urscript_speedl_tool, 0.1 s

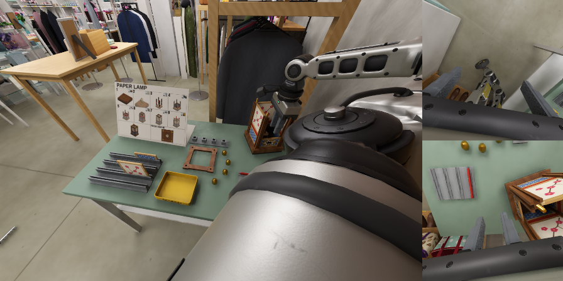R 243 340 414, 0 100 0, -1 0 100, 30. L -410 243 -259, 0 100 0, -20 0 98, 110. Base. Head -50 45. Camera 574, 0 71 71, 100 0 0

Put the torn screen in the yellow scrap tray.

speedl(in_tool([-0.126, 0.164, -0.107, 0.00, 0.00, -0.22]), a=5) # right
rq_move(200) # right
speedl(in_tool([0.000, 0.000, 0.000, 0.00, 0.00, 0.00]), a=5) # left
rq_move(0) # left
set_base([0.000, 0.000, 0.00])
set_head([0.00, 0.00])
